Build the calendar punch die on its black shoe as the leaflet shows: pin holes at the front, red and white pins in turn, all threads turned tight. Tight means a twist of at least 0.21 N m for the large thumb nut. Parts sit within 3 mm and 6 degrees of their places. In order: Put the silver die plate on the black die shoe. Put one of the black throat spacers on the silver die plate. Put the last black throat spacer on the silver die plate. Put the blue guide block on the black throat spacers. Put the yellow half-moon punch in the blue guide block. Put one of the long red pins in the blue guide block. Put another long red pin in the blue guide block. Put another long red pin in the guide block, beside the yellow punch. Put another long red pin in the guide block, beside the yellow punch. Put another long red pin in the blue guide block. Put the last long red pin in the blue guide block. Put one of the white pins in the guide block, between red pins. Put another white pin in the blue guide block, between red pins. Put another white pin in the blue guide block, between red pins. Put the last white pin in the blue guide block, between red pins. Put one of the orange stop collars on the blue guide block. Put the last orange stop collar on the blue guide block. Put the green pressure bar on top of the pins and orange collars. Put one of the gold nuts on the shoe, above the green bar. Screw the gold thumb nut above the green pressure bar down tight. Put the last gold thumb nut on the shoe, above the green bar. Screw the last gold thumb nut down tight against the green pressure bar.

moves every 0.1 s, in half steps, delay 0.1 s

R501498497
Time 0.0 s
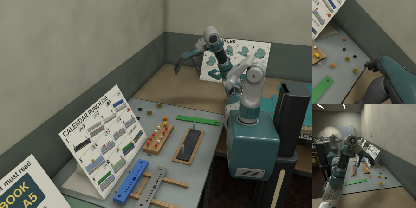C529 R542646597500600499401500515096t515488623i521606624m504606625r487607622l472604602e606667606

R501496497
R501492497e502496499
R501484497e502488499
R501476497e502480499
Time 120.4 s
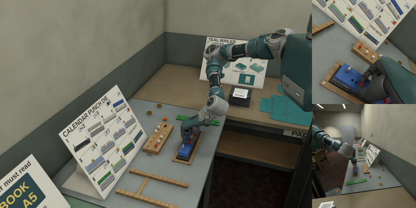C529 R536692509500600500407500536003t515533624i516558626m506545562r490542556l478542551e573616577

R445474500t500496500i499506500m500500501r500500501l500500501e483476497
R415490499i499506500m500499505r500500503l500498504e476484487
R399500498t500498500m500499504r500499503l500499503e472492480
R397504499m500499507r500498507l501498505e471494476
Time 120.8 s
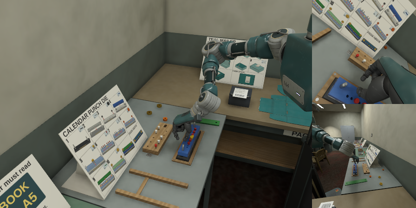C529 R522688509500600500407500536010t515529625i516563626m506544565r490542558l478541553e568612574

R401510502m500500504l500500503e471498472
R410516502m500501504r500500504l500500503e472502469
R442530499m500500502r500500502l500500502
R474538497m500500502r500500502
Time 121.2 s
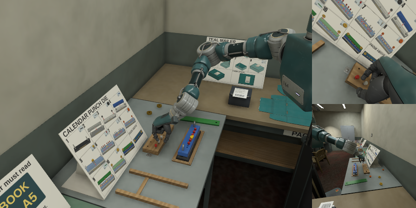C529 R501691509500600500407500536010t515529624i515564626m506544571r490541564l478540557e563613568

R496528497m500500502
R502510499m500500502l501500501
hold
Rm500500501
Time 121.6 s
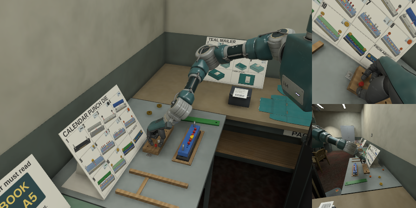C529 R500696509500600500407500536010t515529624i515564626m507544573r490540566l479540559e563615566

Rt500503500i500496500l500499501
Rt500505500i500493500
R501500497t500505500i500493500
Rt500505500i501493500
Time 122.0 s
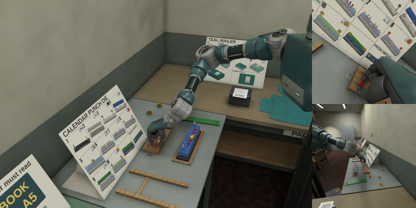C529 R500696509500600500407500536004t515532624i515560626m507544574r490540566l479539560e563615566

R502500499t500505500i501493499
Rt501503499i501495498
R504498498t501507497i501492496m500500499r500500498l500501498
R504482498t501512495i502488495m500500497r500500497l501500497
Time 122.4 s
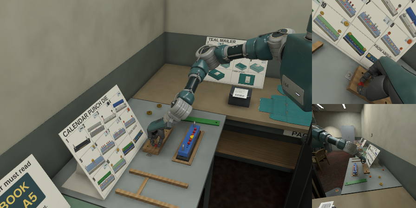C529 R499696509500600500407500536001t515534625i516556626m507544574r490540566l479539560e563615566

R504460498t501512496r500500497l501500497
R508442498m500500497r500500497l501501497
R520438495m500500497r500500497l501500498
R547454491m500500497r500500497l500500498e510480520
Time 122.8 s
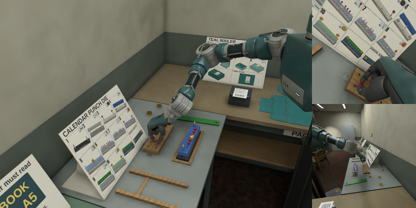C529 R501688509500600500407500536000t515535624i516556625m507544570r490540562l479540556e564611570

R574476484m500500497r500500497l500500498e513490518
R591490480e517502516
R597498480m500500497r500501497l500501498e518510514
R595500480e516512510
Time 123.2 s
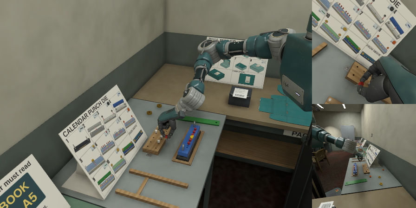C529 R516683506499600500407500536000t515535624i516556625m507544567r490540559l479540553e567611573

R587500482m500500497l500501498e512512507
R568506485r499501499
R547512491
R525510492
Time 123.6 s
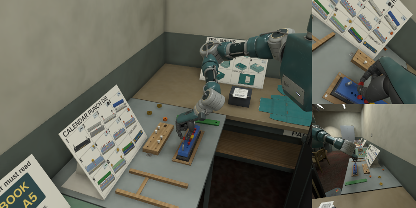C529 R532684503499600500407500536000t515535624i516556625m507544564r490542557l478541551e569614573

Rm500501499r500502499l500501500
hold
hold
hold
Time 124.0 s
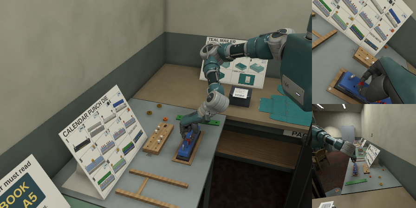C529 R534685503500600500407500536001t515535624i516556625m507545563r490543556l478542551e569615573

R500500500
R500502500
R502506499
R504510498
R504512498
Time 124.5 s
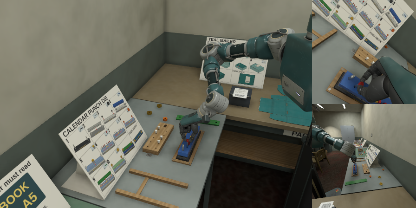C529 R534686503500600500407500536001t515535624i516556625m507545563r490543556l478542551e569615573

R502512499
R502510499
R502510499
R501510497
